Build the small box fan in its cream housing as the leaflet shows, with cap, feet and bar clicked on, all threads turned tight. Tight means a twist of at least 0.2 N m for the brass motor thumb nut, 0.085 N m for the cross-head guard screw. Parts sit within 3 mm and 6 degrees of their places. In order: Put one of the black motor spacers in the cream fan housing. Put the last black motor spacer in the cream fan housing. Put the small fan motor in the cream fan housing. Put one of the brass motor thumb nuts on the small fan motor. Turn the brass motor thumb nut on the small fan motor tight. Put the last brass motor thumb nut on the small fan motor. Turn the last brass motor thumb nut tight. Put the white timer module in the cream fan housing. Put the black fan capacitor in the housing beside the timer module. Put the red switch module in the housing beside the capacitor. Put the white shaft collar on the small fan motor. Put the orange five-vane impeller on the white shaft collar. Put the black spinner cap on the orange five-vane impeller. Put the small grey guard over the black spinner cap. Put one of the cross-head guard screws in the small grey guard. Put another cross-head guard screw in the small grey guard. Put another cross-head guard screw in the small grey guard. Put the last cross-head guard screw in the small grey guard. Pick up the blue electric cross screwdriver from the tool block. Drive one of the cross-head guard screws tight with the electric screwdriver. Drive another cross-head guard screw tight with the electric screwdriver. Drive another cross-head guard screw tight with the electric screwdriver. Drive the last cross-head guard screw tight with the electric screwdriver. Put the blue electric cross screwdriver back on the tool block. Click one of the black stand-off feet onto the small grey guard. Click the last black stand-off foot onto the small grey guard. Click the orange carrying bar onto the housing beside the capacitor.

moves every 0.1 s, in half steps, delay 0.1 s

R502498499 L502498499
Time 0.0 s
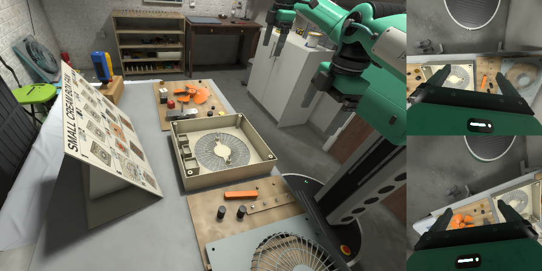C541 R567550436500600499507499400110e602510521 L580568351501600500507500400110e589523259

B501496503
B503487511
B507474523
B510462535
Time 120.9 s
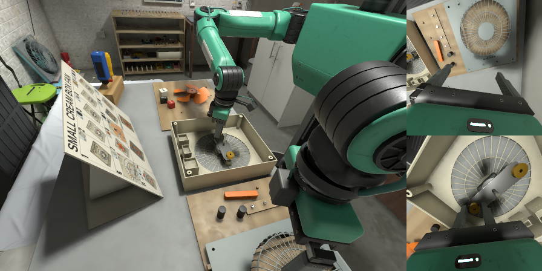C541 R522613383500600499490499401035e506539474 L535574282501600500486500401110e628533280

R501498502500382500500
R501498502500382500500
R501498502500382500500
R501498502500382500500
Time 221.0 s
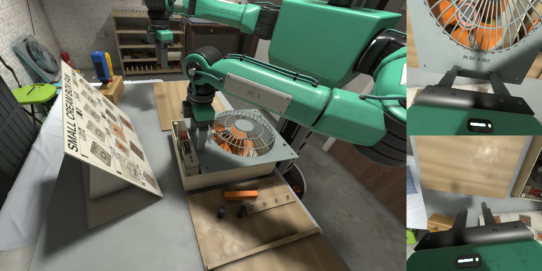C541 R464573437500600499556499417035e483532527 L501595357499600500526500403077e585544313

L503500507501500497500
hold
L504496499501500497500
hold
L503496501501500497500
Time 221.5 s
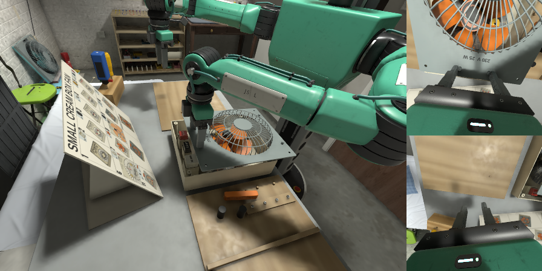C541 R464573437500600499556499417035e483532527 L501595358499600500526500403077e584544313

L504496500
hold
hold
hold
hold
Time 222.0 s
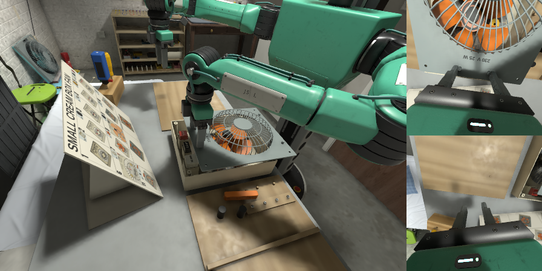C541 R464573437500600499556499417035e483532527 L501595358500600500526500403077e584544313

hold
L489500504501500497500
L475504508
L468508511
L468510511501502497500e471498529
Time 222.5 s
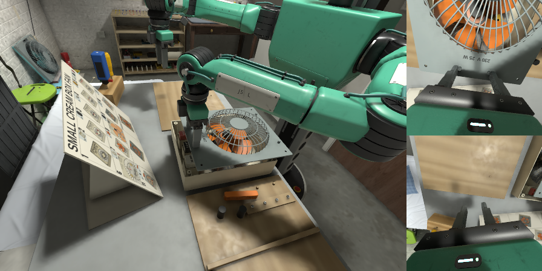C541 R464573437500600499556499417035e483532527 L497597359500600501526500403077e580545317

L470512510
L474516510
L486524508499500498500
L498528501
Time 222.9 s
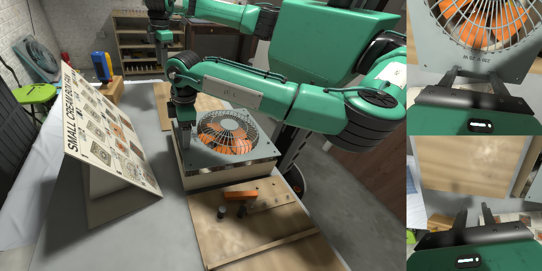C541 R464573437500600499556499417035e483532527 L491601361501600501525500403077e575546322

L504516499
L504504500
hold
hold
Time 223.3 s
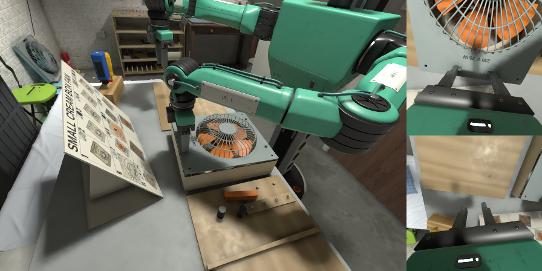C541 R464573436500600499556499417035e483532527 L491603361501600500525500403077e575547322

L503498501
L504502499
L504506499
L504508499
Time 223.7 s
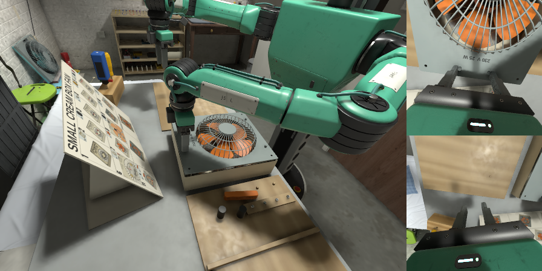C541 R464573437500600499556499417035e483532527 L491605361501600500525500403077e575548322

L503508501
L503506501
L504504500
hold
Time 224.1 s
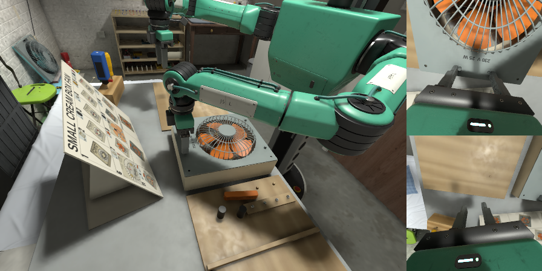C541 R464573437500600499556499417035e483532527 L491606361502600501525501403077e575549322

L504500499
hold
hold
L502496499499500498500
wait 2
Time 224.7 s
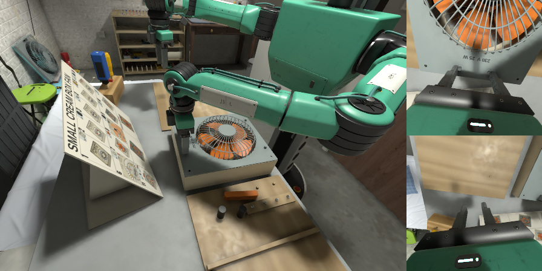C541 R464573437500600499556499417035e483532527 L491606361502600501525501403077e575549323

L504496500500500500500
L504498500501500502516
hold
hold
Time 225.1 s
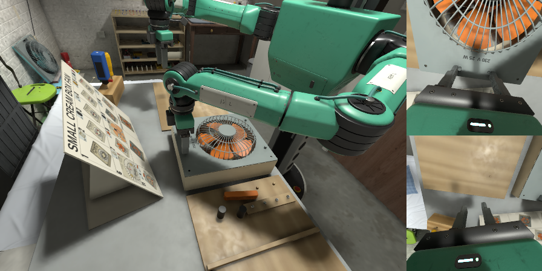C541 R464573437500600499556499417035e483532527 L491606361501600501525501403092e576549322

hold
L502498499
L502486499498500501500
L504470499
L516452487499496503500
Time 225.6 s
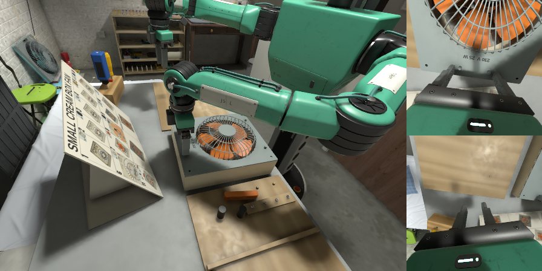C541 R464573437500600499556499417035e483532527 L491604361501600501525500403093e575547322

L536442471500490500500
L559452449500482500500
L579470432500474500460e568488439
L588488424500468500460e585492432
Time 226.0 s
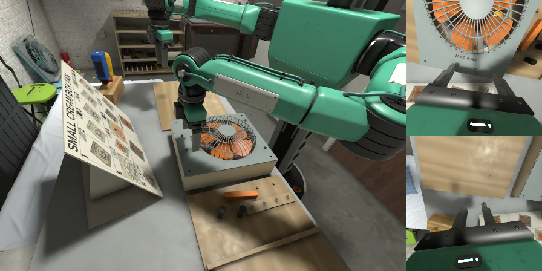C541 R464573437500600499556499417035e483532527 L501595352501600500536500407083e586544312

L590494423500468500460
L591500425500468500461
L589496426502468499500
L591500425502468499500
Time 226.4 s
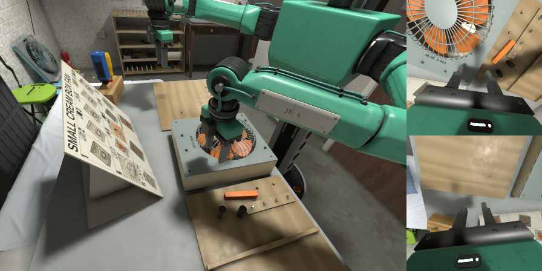C541 R464573437500600499556499417035e483532527 L519594336500600501557500418053e605544299

L588500424500468500500e597502462
L585514427500468500500e591500468
L580534432499468498500
L565564446499468498500
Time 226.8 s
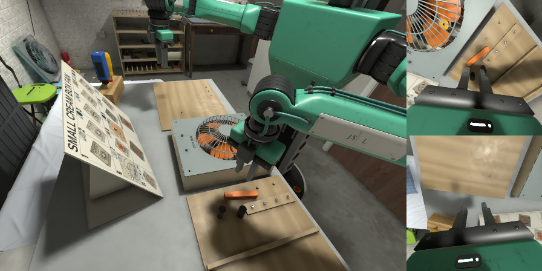C541 R464573437500600499556499417035e483533527 L537598321500600501575500433022e626545292

L544580463500470500500
L525582482500476500500
L512560493500482500500
L504532500500490500500
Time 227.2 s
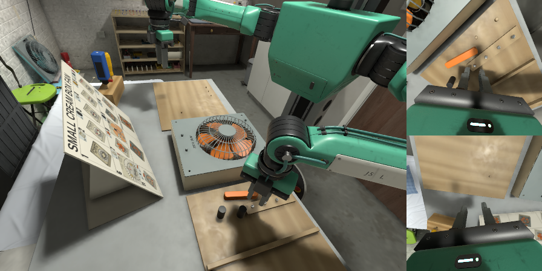C541 R464573436500600499556499417035e483533527 L543613315500600501585500448022e633552291

L503512501
hold
hold
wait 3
Re499490496 L500510500498500501500e493496503
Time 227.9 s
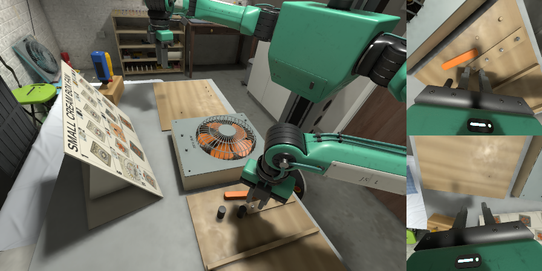C541 R464573436500600499556499417035e483533527 L543615315500600501586500449022e633553291

L500524500
L503528501
L503526501
L502512499
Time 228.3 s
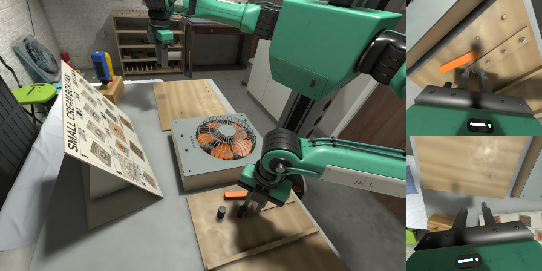C541 R464573436500600499556499417035e483532527 L543620315500600500586500449022e632554292

hold
L503498501
L501498502500500500478
hold
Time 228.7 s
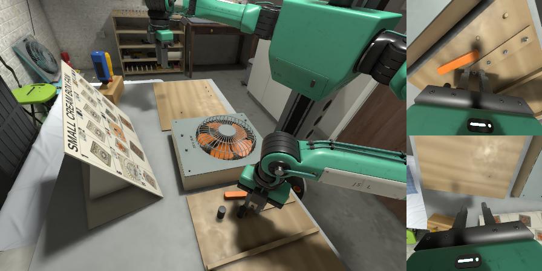C541 R464573436500600499556499417035e483532527 L543621315500600500586500449010e632554292

L503498501
hold
hold
hold
L502482499
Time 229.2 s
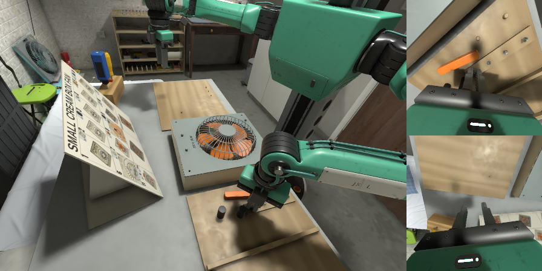C541 R464573436500600499556499417035e483532527 L543621315500600500586500449008e632554292

L500462500
L499440503
L497426508
L488412518
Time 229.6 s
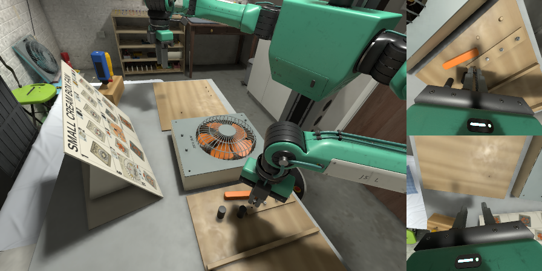C541 R464573436500600499556499417035e483532527 L542610316500600500586500449008e632550291

L475406534e465462503
L459418553e442466510
L445436567e425474517
L437464579e411484525
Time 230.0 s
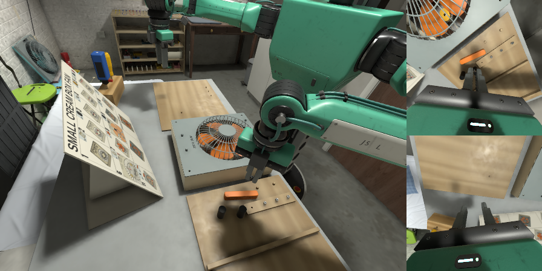C541 R464573436500600499556499417035e483531527 L534593326500600500586500449008e621544293

L432480583
L431492586
L429496586
L430500588
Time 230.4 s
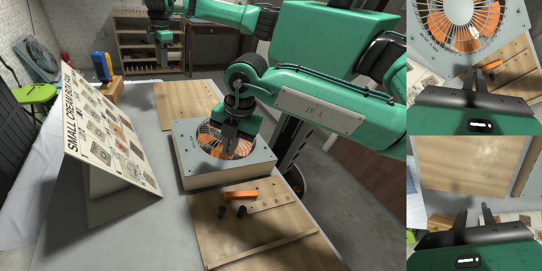C541 R464573436500600499556499417035e483532527 L519591343501600500586499449008e602542301

L431500586
L431500586e414498560
L431498586e416496565
L431498586e418496571
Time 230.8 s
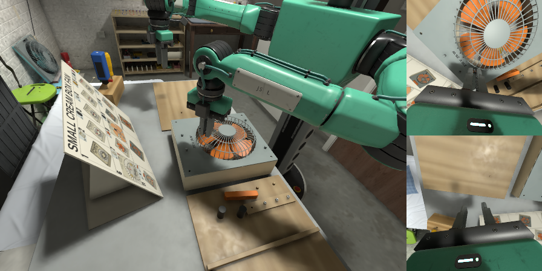C541 R464573437500600499556499417035e483531527 L504591361501600500586499449008e584542313

L431502586e422498576
L431504586
L434512582
L440528576
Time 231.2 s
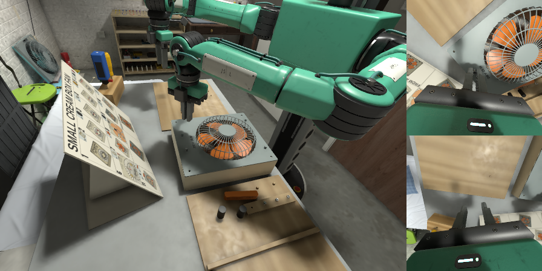C541 R464573437500600499556499417035e483532527 L490593379501600500586499449008e569542330

L450544563
L469548540
L488540518
L499522503
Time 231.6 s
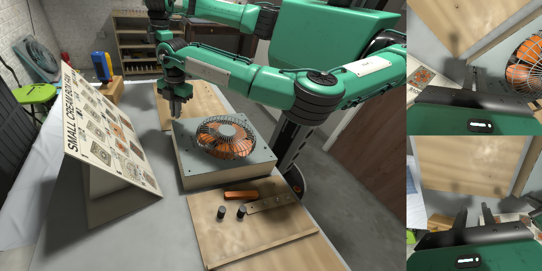C541 R464573437500600499556499417035e483532527 L482602389501600500586499449008e562547341

L502508499
hold
hold
hold
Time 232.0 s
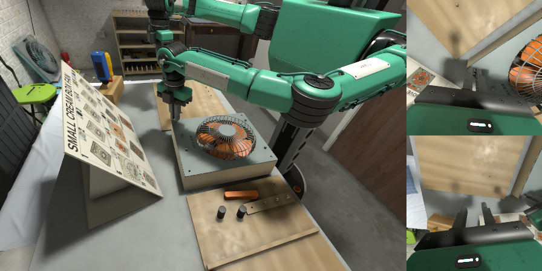C541 R464573437500600499556499417035e483532527 L482603389500600500586500449008e562548341

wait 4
L504496499
hold
hold
hold
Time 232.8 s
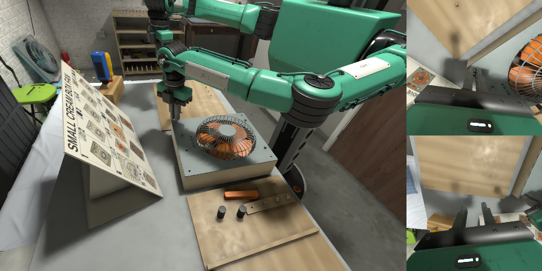C541 R464573437500600499556499417035e483532527 L482603389500600500586500449008e562548341

L504500499
L507502497
L507504497
L506506498
L504506500
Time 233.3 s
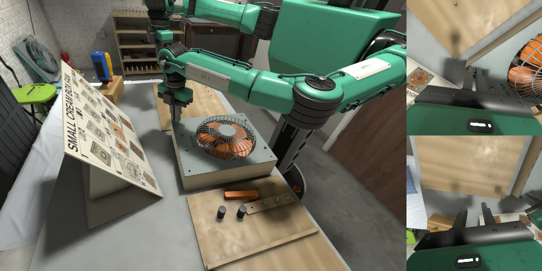C541 R464573437500600499556499417035e483532527 L482604388500600500586500449008e563548340

L504508500e499500503
hold
hold
L501496502
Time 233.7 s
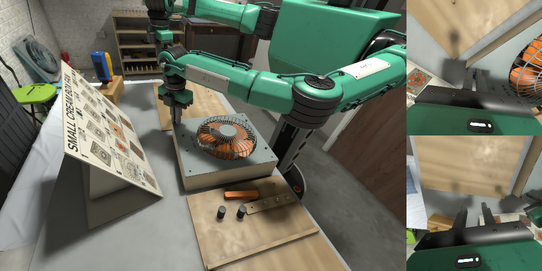C541 R464573437500600499556499417035e483532527 L483605388501600500586499449008e563548340

hold
hold
hold
hold
L504498499
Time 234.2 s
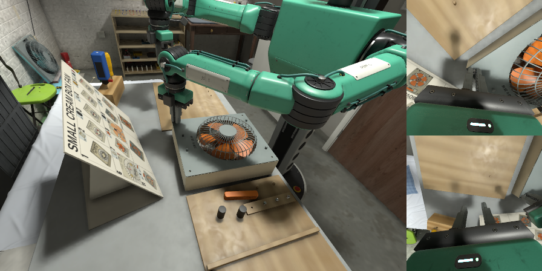C541 R464573437500600499556499417035e483532527 L483605388501600500586500449008e563548340

L504498499501498502510
hold
hold
hold
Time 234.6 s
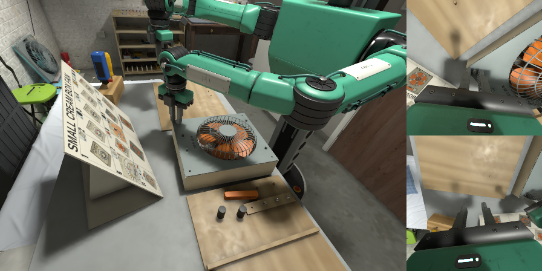C541 R464573437500600499556499417035e483532527 L483605388500600500587500450018e563548339

L503490501
L504474500
L513458490500504500500
L529448471500510500500
L549452450500518500500
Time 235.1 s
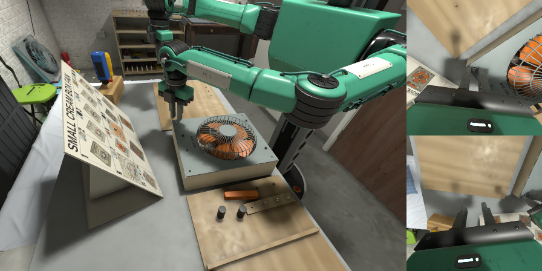C541 R464573437500600499556499417035e483532527 L484599387500600500586500448018e565545336

L567466435500530500500
L578480426500538500504
L580490425500542500500e570494421
L580496425499542498500
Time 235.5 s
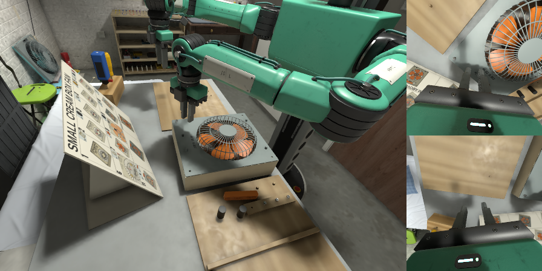C541 R464573436500600499556499417035e483532527 L497593373499600500572501431022e578543319

L580500425499542498500
L581500423501542497500
L581500423502540499500
L579500423500540500500e584500447
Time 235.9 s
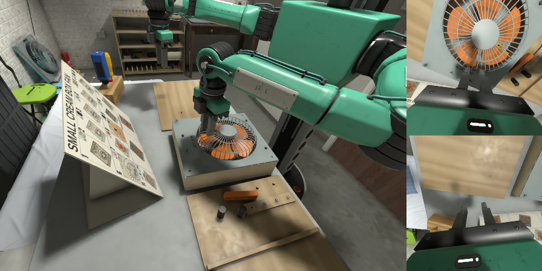C541 R464573437500600499556499417035e483532527 L513593357500600501548501412022e595544305

L579500423500540500500e590494449
L580500425499542498500
L582502425499542498500
L579498423500540500500
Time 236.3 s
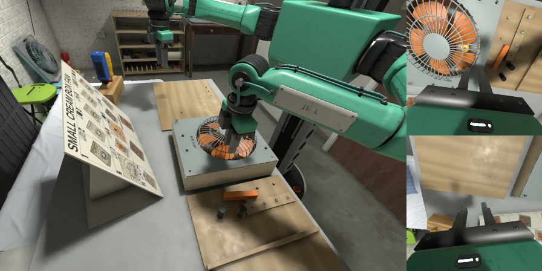C541 R464573437500600499556499417035e483533527 L529594342500600501520501402022e614543295

L579508423500540500500
L576522427499542498500e593506478
L570540433499542498500e582508485
L560560444500540500500
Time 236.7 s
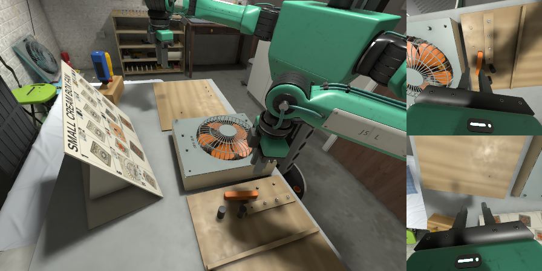C541 R464572436500600499556499417035e483532527 L545596326500600501491501400022e634544290

L542578460500538500500
L525574475500534500500
L513560490500526500500
L506536498498516501500
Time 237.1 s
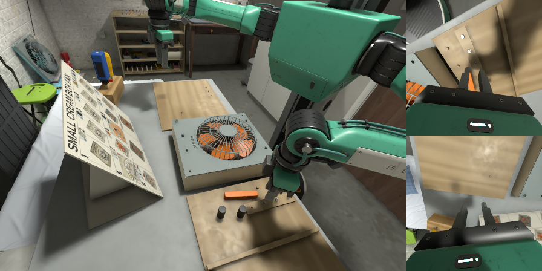C541 R464573436500600499556499417035e483533527 L553612318500600502465501406022e642550290

L503514501
hold
L501498502
hold
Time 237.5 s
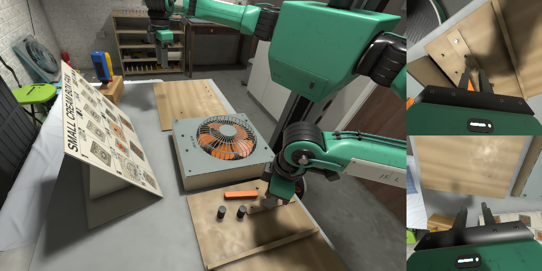C541 R464573436500600499556499417035e483533527 L553615318499600501461501408022e642551290

hold
hold
L501498502
L499500503
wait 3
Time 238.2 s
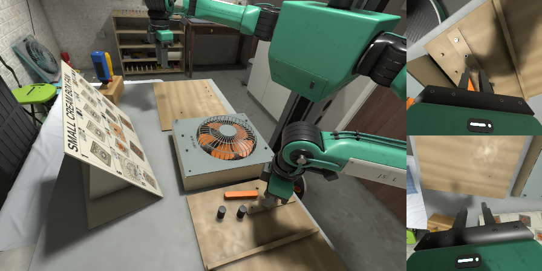C541 R464573436500600499556499417035e483533527 L552615318499600501461501408022e641551290

hold
hold
L503498501
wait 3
L503510501
L503522501501500497500
L501526502
L500520500
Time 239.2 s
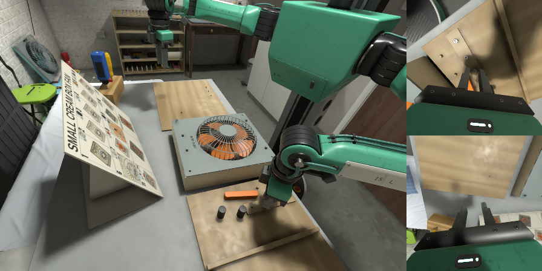C541 R464573436500600499556499417035e483533527 L552619319501600501461502408022e641553290

hold
L503502501
hold
L502498499498500501478
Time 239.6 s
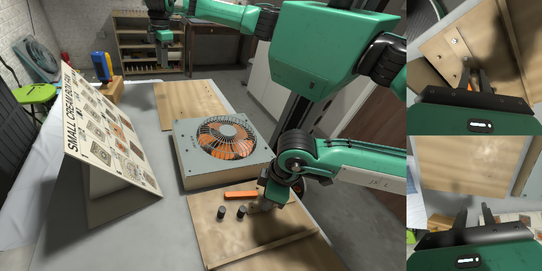C541 R464573436500600499556499417035e483533527 L552620319501600501461502408022e641554290

L502498499
hold
hold
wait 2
L501482502
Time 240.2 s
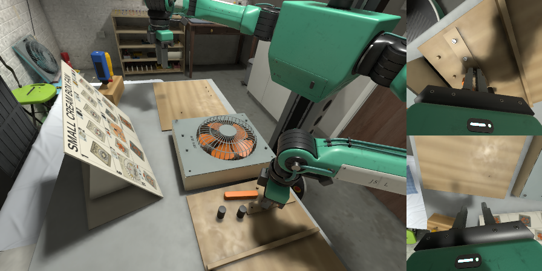C541 R464573436500600499556499417035e483533527 L552620318500600501461501408008e641554290

L501462502
L500440500
L494428502
L472420507
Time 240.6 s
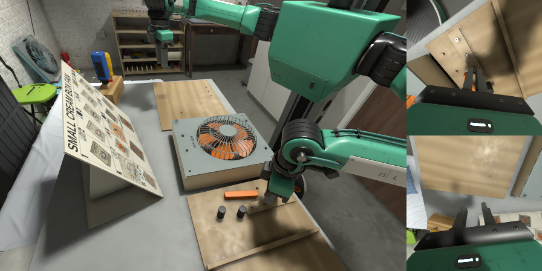C541 R464573436500600499556499417035e483533527 L552610318500600501461501408008e641550290

L448426514e439472505
L421454523e416482512
L401482528e399494521
L393498529e391500528
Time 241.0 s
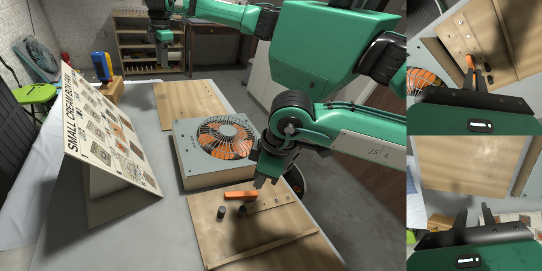C541 R464572436500600499556499417035e483532527 L537600323501600501461501408008e625546292

L393500529e391500535
L393498529
L394498531
L396500530
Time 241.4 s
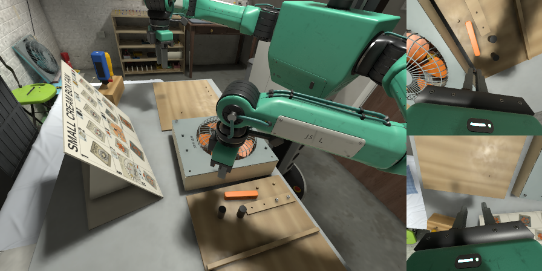C541 R464573436500600499556499417035e483533527 L514600329501600501461501408008e603546301

L403502528
L428508518
L459514510
L484512502
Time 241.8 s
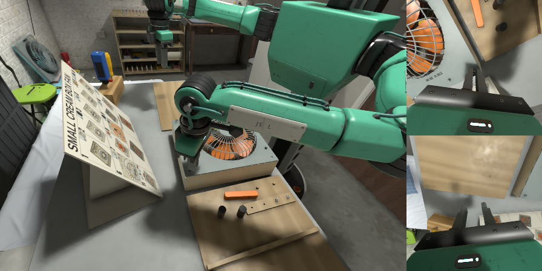C541 R463573437500600499556499417035e483533527 L498602333501600501461501408008e589547310

hold
hold
L504500500
hold
hold
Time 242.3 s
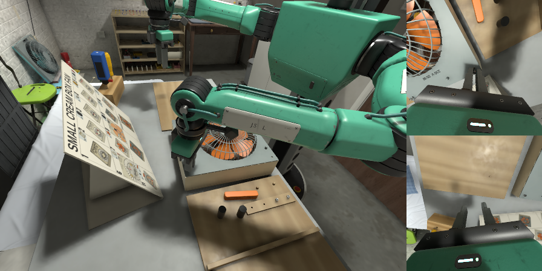C541 R464573437500600499556499417035e483533527 L498603333500600501461501408008e588547310

L504498499
L506498498
hold
hold
hold
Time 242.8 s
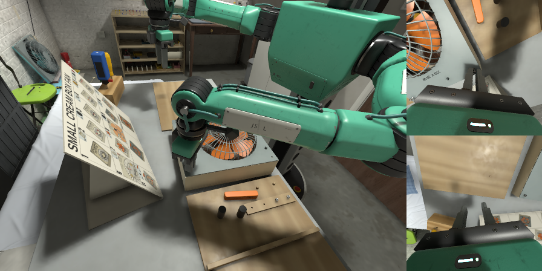C541 R464573437500600499556499417035e483533527 L498603333501600501461501408008e589547310

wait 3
L503500501
L503504501
L503508501
L503508501501500502500
L503508501
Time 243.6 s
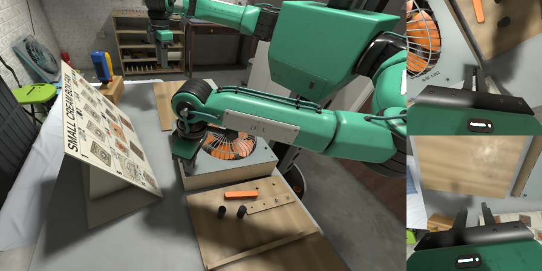C541 R464573437500600499556499417035e483533527 L498604333500600501461501408008e589548310

L502506499
L502504499e497500503
Le497498503
hold
